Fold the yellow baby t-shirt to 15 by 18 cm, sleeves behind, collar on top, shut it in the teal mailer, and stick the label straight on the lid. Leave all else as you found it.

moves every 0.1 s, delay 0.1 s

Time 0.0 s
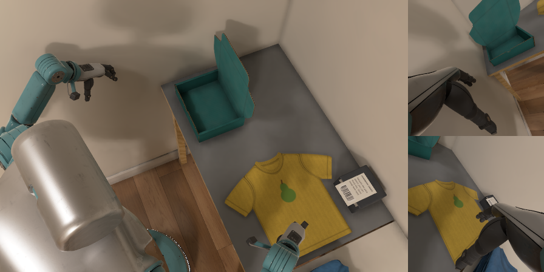C564 R565784299500600500569500572096t515488623i521606624m504606625e514761224 L416764422500600500431500428096t515512623i521394624m504394625e355756365

hold
R500500501
R499500502 B501499498
R497500504500499500500 B501499495
R497500506500498500500 B502498493
R496500509500498500500 B502498492
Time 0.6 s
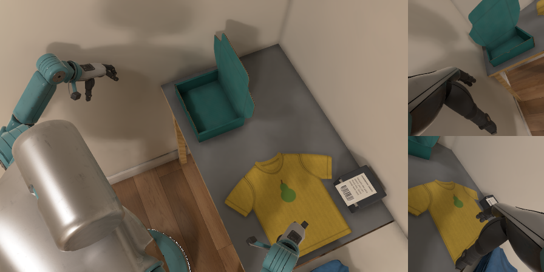C564 R565784299500600500569500572096t515488623i521606624m504606625e514761224 L417764422500600500430500428096t515512623i521394624m504394625e356756366

R495501511500498500500 B503497490
R494500512500498500500 B503497488
R493500513500497500500 B503496486
R492500515500496500500 B504496484
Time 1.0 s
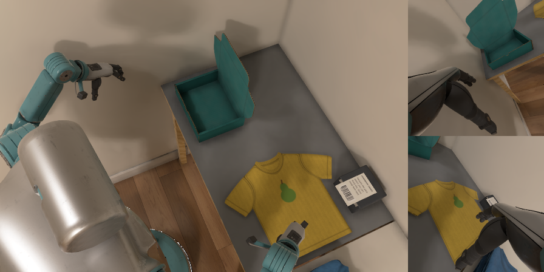C564 R565784300500600500569500572096t515488623i521606624m504606625e515762224 L423764423500600500428500431096t515512623i521394624m504394625e360756368

R491500517500496500500 B505495482
R490500518500496500500 B505495481
R490500519500496500500 B505495480
R489500520500496500500 B505495479
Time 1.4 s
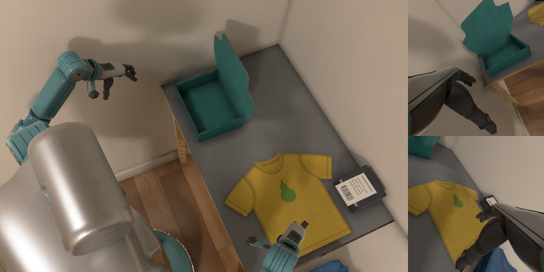C564 R565784299500600500569500572096t515488623i521606624m504606625e516763224 L433764423500600500424500435096t515512623i521394624m504394625e368756371

R489500521500496500500 B505494479
R489500522501495500500 B506494478
R488500522501495500500 B506494477
R488500522500495500500 B506494476
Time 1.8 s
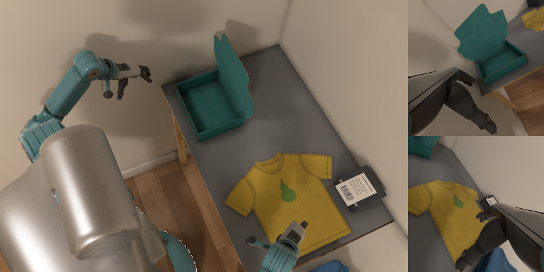C564 R565784300500600500569500572096t515488623i521606624m504606625e516764224 L446764422500600500420500440096t515512623i521394624m504394625e377756375

R487500522500495501500 B506494477
R488500522500495500500 B506493477
R489500522500495500500 B506493477
R489500522500495500500 B506494477
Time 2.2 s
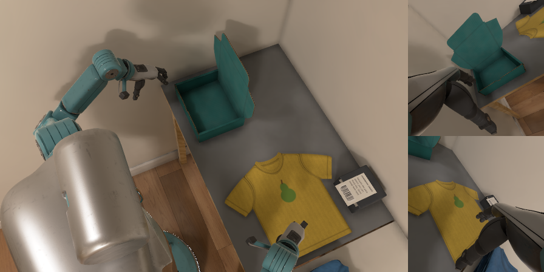C564 R565784299500600500569500572096t515488623i521606624m504606625e517766224 L460764420500600500416500446096t515512623i521394624m504394625e388756379

R488500521500496500500 B506495478
R488500520500496500500 B505495479
R490500519500496500500 B505495480
R491499518501496500500 B505495482
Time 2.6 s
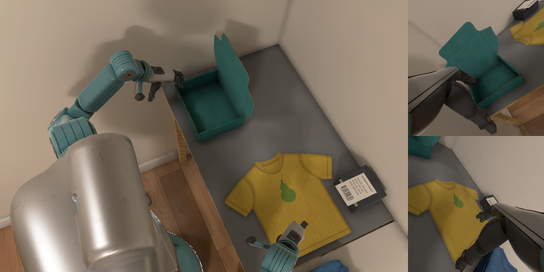C564 R565784299500600499569500572096t515488623i521606624m504606625e517766225 L473764418500600500412500452096t515512623i521394624m504394625e398756381

R491500517501496500500 B504495483
R492500515500497500500 B504495484
R493500513500497500500 B504496486
R494500512500497500500 B503497488
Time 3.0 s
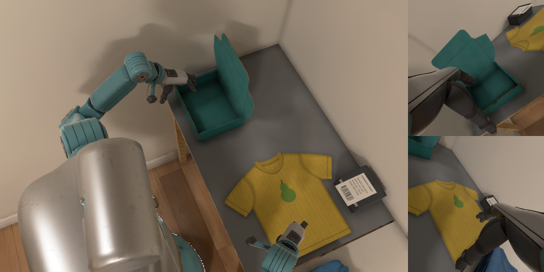C564 R565784299500600500569500572096t515488623i521606624m504606625e517767225 L483764415500600500410500457096t515512623i521394624m504394625e406756383

R494500511500498500500 B503497489
R495499508500499500500 B502498491
R497500506500499500500 B502498493
R498500504500499500500 B501499496
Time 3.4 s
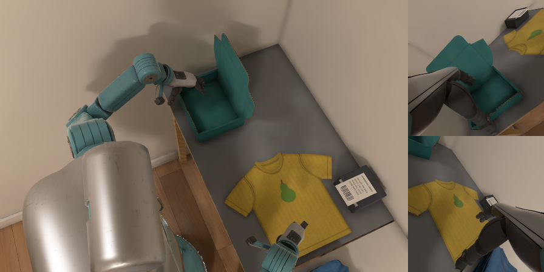C564 R565784299500600500570500572096t515488623i521606624m504606625e517767225 L489764413500600500409500460096t515512623i521394624m504394625e411756384

R499500502 B501500498
hold
hold
hold
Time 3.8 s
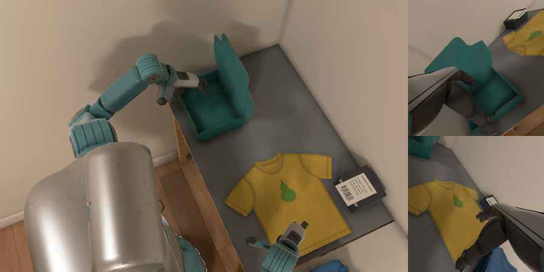C564 R565784299500600500570500572096t515488623i521606624m504606625e517767225 L491764413500600500408500460096t515512623i521394624m504394625e413756384

R500500500
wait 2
R504500500500501500500t500505501i500495501m500494500 L504501493t500495501i500505501m500506500
R508500501500502500500t500511501i500489501m500489500 L509501485t500489501i500511501m500511500
R511500501500502500500t500511501i500488501m500488500 L512501481t500489501i500512501m500512500
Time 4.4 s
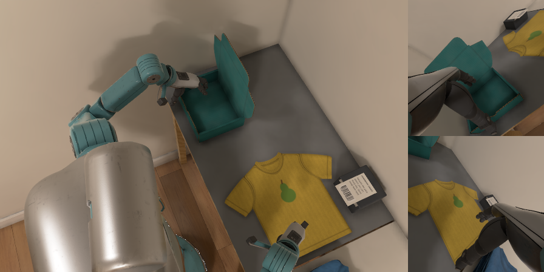C564 R566784299500600500570500572096t515489623i521604625m504605625e518767226 L491764412500600500408500460096t515511623i521396625m504395625e413756384

R512500502500502500500t500512500i500488500m500488500 L513502479t500488500i500512500m500512500
R513501502500503500500t500512500i500489500m500488500 L515503478t500488500i500511500m500512500
R514501502500503500500t500512500i500489500m500488500 L518504476t500488500i500511500m500512500
R515502502500504500500t500504500i500499500m500499500 L520504475t500496500i500501500m500501500
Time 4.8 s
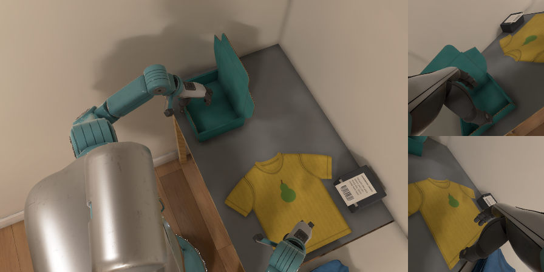C564 R571784300500600500572500569070t515504624i521588626m504590625e520766228 L497765403500600500408500460070t515496624i521412626m504411625e416757384

R516502502500504500500t500513499i500493499m500496499 L521505475t500487499i500507499m500504499
R516502502500504500500t500503500i500496500m500496500 L523505475t500497500i500504500m500504500
R516502503500504499500t500503500m500495500 L525506476t500497500m500505500
R517503503500504499500t500502500i500497500m500499500 L526507477t500498500i500503500m500501500
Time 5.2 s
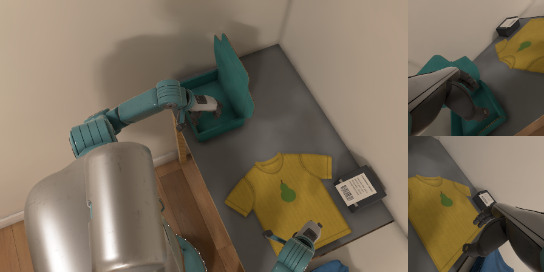C564 R578785301500600499576501565051t515515624i521580625m504583625e523765231 L506767392500600500408500460051t515484624i521420625m504417625e424760383

R517504502500504500500t501514498i500491499m500497499 L526507478t501486498i500509499m500503499
R518504503501504500500t500499500i500500499m500499500 L526508480t500501500i500500499m500501500
R517505503501505500500t500496500i500503500 L527508481i500497500
R517505503500505500500m500500501e509494504 L530509484t499508501
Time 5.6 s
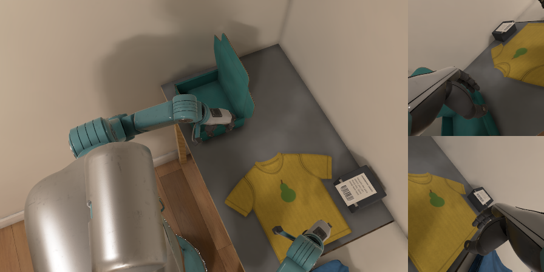C564 R585786302500600500580500560040t516522623i521574625m504579625e525763234 L517770383499600500408500460040t516478624i521426625m504421625e436763381

R517505504500505499500e513491500 L533510486
R517506503500505499500e511492502 L536511488t500501500
R516506503500504500500 L538511489
R515506505500504500500 L540512492
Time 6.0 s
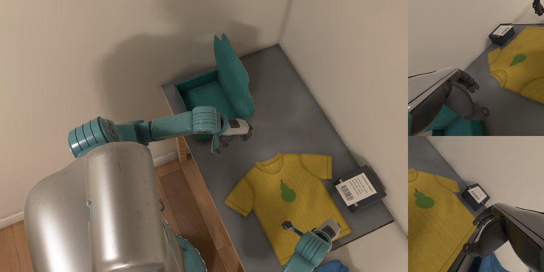C564 R593789304500600500584500554050t515514624i521580625m504580625e530760235 L531775377499600500408499460050t515486624i521420625m504420625e448765377

R514506505500505500500e508494506 L542513494
R514506504501504500500e511492501 L541514496
R515507503501503500500e509493503 L540515498500499499500
R513509504500503500500e506494506 L539516499
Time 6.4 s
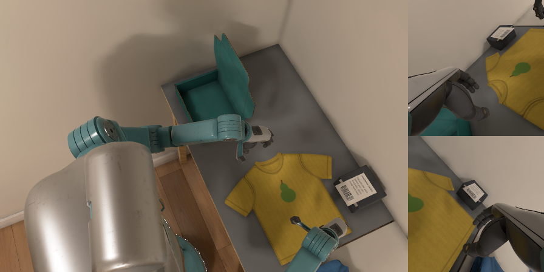C564 R599791306500600500587500548050t515514624i521580625m504580626e533757238 L549780374499600500408499460050t515486624i521420625m504420625e462763373

R512509505500503499500e507493505 L537516500e524491496
R512510503500502499500e509492502 L533516502e521488502
R511511503500502500500e507493504 L530517502e519486506
R510512503500502500500 L526518503e517487506
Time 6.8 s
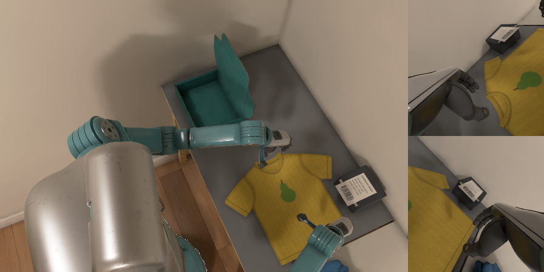C564 R605795307500600500589500545050t515514624i521580625m504579626e537754240 L565787373499600500409499460050t515486624i521420625m504420625e473759371

R509512504500502500500 L523519504e515487505
R509512503 L520520504e514488503
R508511503501501500500 L518520504e513491498
R507511502500502500500 L516520504
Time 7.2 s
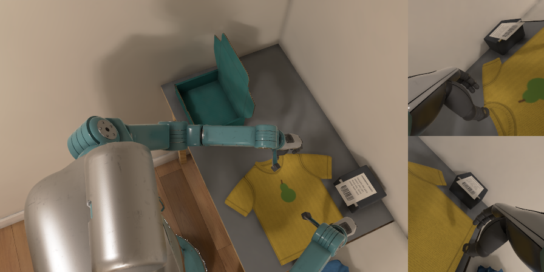C564 R609800309500600500590500543050t515514624i521580625m504579626e538752244 L575795374499600501409500460050t515486624i521420625m504420625e481753372

R506509502500502499500 L515519504
R505508503 L512518504
R504508502500501500500 L510515503
L506509502
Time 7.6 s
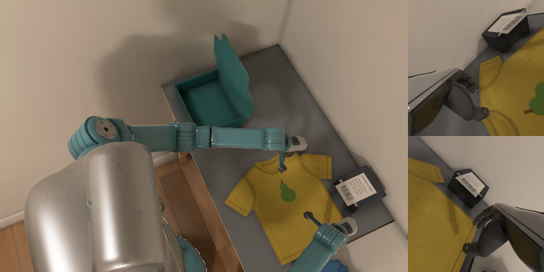C564 R611805310500600500591500541050t515514624i521580625m504579626e539751247 L581804376499600500408500460050t515486624i521420625m504420625e487750369

hold
hold
hold
R500502500 L500502500
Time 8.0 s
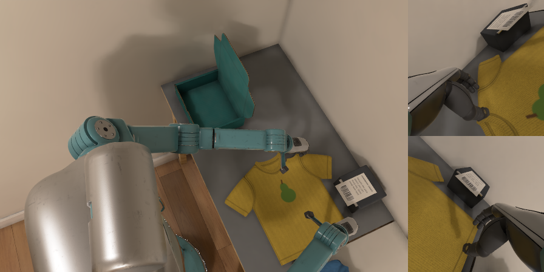C564 R612806310500600500592500540050t515514624i521580625m504579626e539750248 L583806376500600500409500460050t515486624i521420625m504420625e488749368

R501504500 L500504500
R500506500 L500506499
R500506500 L500507499
R500507500 L500507499
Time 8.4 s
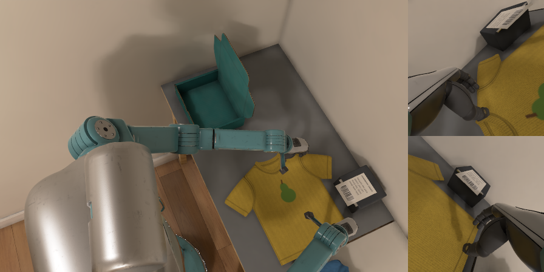C564 R612807310500600500592500540050t515514624i521580625m504579626e539750248 L583807376500600500409500460050t515486624i521420625m504420625e488749367

R500507500 L501506499
R500506500 L500506499
R500505500 L500504500
L500503500
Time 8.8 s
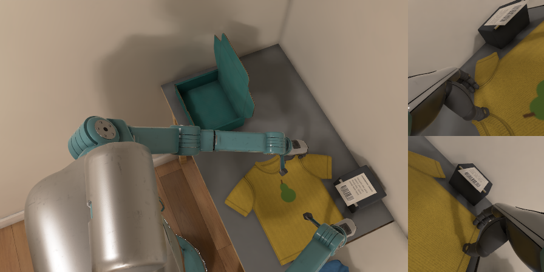C564 R612810310500600500592500540050t515514624i521580625m504580626e539750249 L583810376500600500409500460050t515486624i521420625m504420625e489749366

hold
hold
Rt500503500i500498500m500497500 Lt500497500i500503500m500502500
Rt500505500i500495500m500495500 Lt500495500i500505500m500505500
Rt500505500m500495500
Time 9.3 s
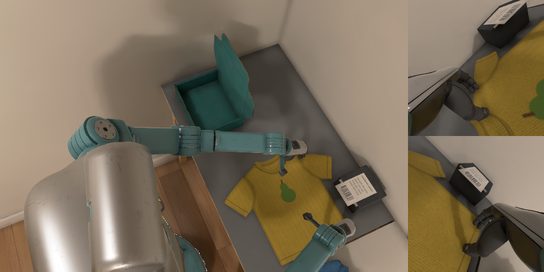C564 R612810310500600500592500540050t515515624i521579625m504579625e539750250 L583811376500600500409500460050t515486624i521421625m504421625e489749366

Rt500504500i500495500m500495500 Lt500495500i500505500m500505500
Rt500504500i500495500m500495500 Lt500496500i500505500m500505500
Rm500495500 Lt500496500m500505500
Rt500503500i500496500m500495500 Lt500496500i500504500m500505500
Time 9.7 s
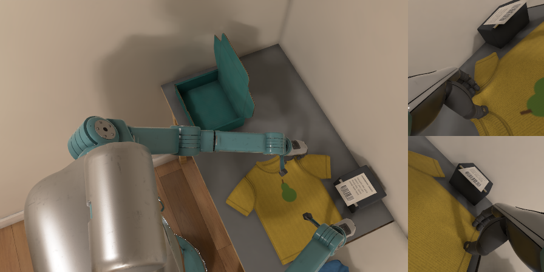C564 R612810310500600500592500540039t515519624i521573625m504573625e539750250 L583811376500600500409500460039t515481624i521427625m504427625e489749366

Rt500504500i500496500m500495500 Lt500496500i500504500m500505500
Ri500496500m500495500 Lt500495500i500504500m500505500
Rt500504500i500496500m500495500 Lt500495500i500504500m500505500
Rt500504500i500496500m500495500 Lt500495500i500504500m500505500
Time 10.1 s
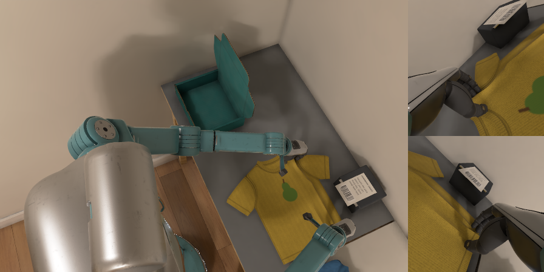C564 R612810310500600500592500540030t515523624i521569625m504567625e539750250 L583811376500600500409500460030t515477625i521431625m504433625e489749366

Rt500504500i500496500m500495500 Lt500495500i500504500m500505500
Rt500504500i500496500m500495500 Lt500494500i500504500m500505500
Rt500505500i500496500m500495500 Lt500494500i500504500m500505500
Ri500496500m500495500 Lt500494500i500505500m500505500
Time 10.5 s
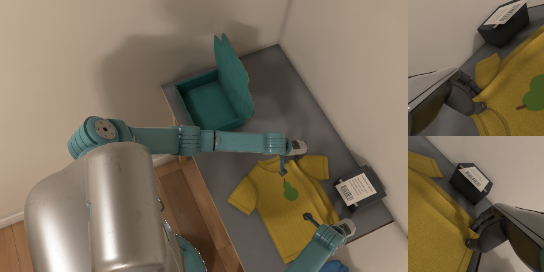C564 R612810310500600500592500540021t516526624i521564625m504561625e539750250 L583811376500600500409500460020t515472625i521436625m504439625e489749366

Rt499505500i500496500m500495500 Lt500494500i500505500m500505500
Rt499505500i500495500m500495500 Lt500494500i500505500m500505500
Rt500505500i500495500m500495500 Lt500494500i500505500m500505500
Rt500505500i500495500m500495500 Lt500493499i500505500m500505500
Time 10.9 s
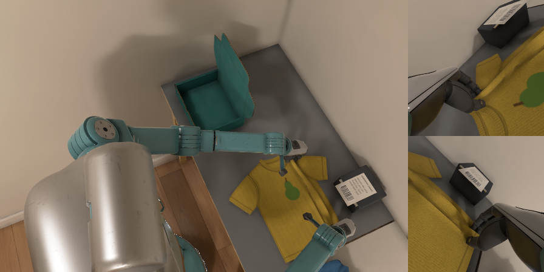C564 R612810310500600500592500540011t515531625i521559625m504555625e539750250 L583810376500600500409500460008t515466625i521442625m504445625e489749366

Rt500505500i500495500m500495500 Lt500493499i500505500m500505500
Rt500506500i500495500m500495500 Lt500493499i500506499m500506499
Rt500506500i500495500 Lt500498499i500507499m500506499
Ri500494499m500496499 Li500507499m500502499
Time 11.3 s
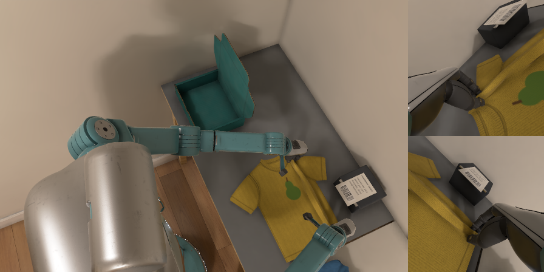C564 R612810310500600500592500540002t515535625i521554626m504550626e539750250 L583810376500600500409500460002t515464625i521446626m504448626e489749366

Ri500497499m500497499 Li500507498
Rt501518494i499489496m500493497 Lt501482495i499508496m500505497
Rt503530488i498482492m501489494 Lt503470489i498513493m501509495
Rt504538482i497478489m501487492 Lt504462483i497518490m501512493
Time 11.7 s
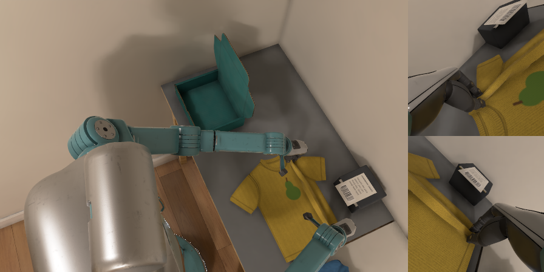C564 R612810310500600500592500540000t515534626i521550626m504549626e539750250 L583810376500600500409500460001t515466625i522451625m504450626e489749366

Lt504462483i498519490m501513493
Rm501487493
hold
hold
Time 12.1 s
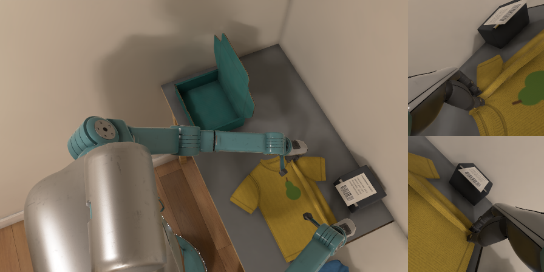C564 R612810310500600500592500540000t516536626i522550626m505549626e539750250 L583810376500600500409500460000t515463625i521448626m505450626e489749366

hold
hold
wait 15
R500497499 L499497500
R499492499 L499492500
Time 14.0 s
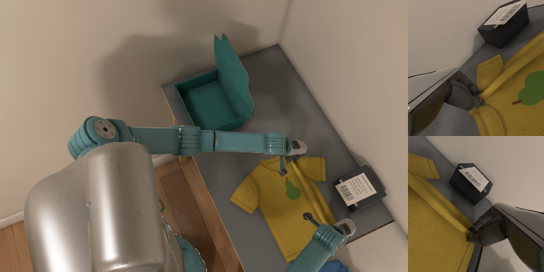C564 R612810310500600500592500540000t515536626i522550626m503548626e539750250 L583810376500600500408500460000t515463625i521448626m505449626e489749366

R499487499 L499487500
R498485499 L498485499
R498484499 L498483499
R498482499 L498482500
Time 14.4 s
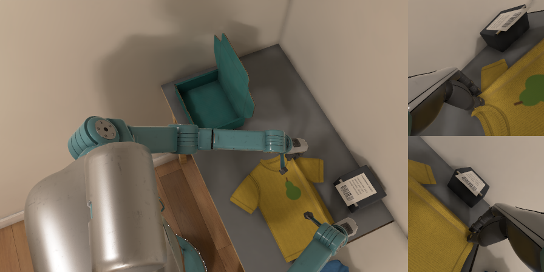C564 R611805309500600500592500540000t515536626i522550626m503548626e539751247 L582805376500600500408500460000t515463625i521448626m505449626e487750368

R498480499 L498480500
R498479499 L498479500
R499478500 L498478501
R499477501 L498477501
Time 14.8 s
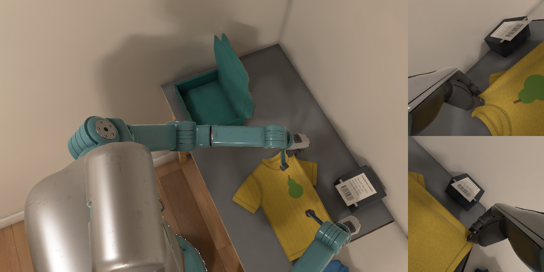C564 R610796309500600500592500540000t515536626i522550626m503548626e539751245 L581796376500600500409500460000t515463625i521448626m505449626e486750370

R498477502 L498476501
R497476502 L498475502
R497475502 L497475503
R498474503 L497475503
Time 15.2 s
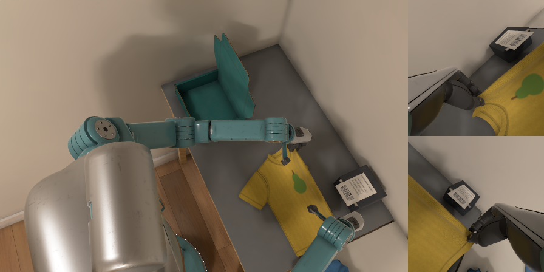C564 R609786310500600500592500540000t515536626i522550626m503548626e541750245 L580786376500600500409500460000t515463625i521448626m505449626e486749373

R498474504e510489498 L497474503e502491509
R497473504e513486495 L498473503
R498473503e511487498 L498474503
R498474503 L498474504
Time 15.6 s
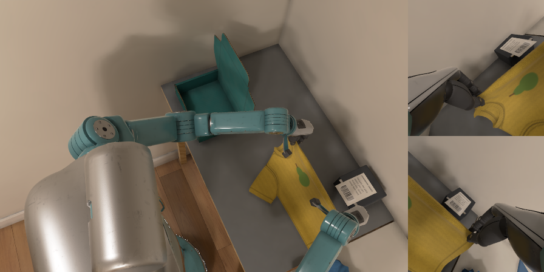C564 R608774311500600500592500540000t515536626i522550626m503548626e544745244 L579774378500600500409500460000t515463625i521448626m505449626e487746376

R498474504 L499474504
R499474504 L499474503
R500474503 L500474503
R500476503 L500475504
